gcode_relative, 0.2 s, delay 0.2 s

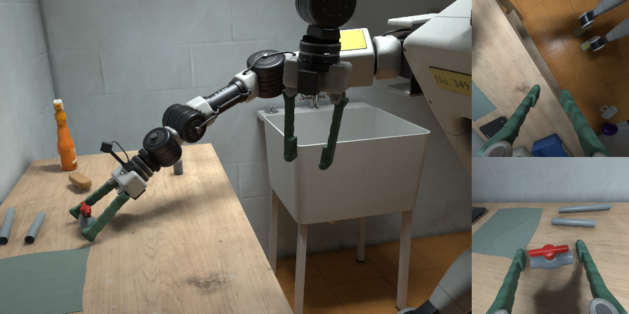R 954 -185 25, 78 27 -56, 33 -94 0, 110. L 519 87 232, 6 -6 -100, -76 64 -9, 46. Camera 768 758 483, -17 -93 -33, -98 19 -4

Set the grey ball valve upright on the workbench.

T1 G91 G1 X0.0 Y0.0 Z0.0 A0.0 B0.0 C0.0 S70.0
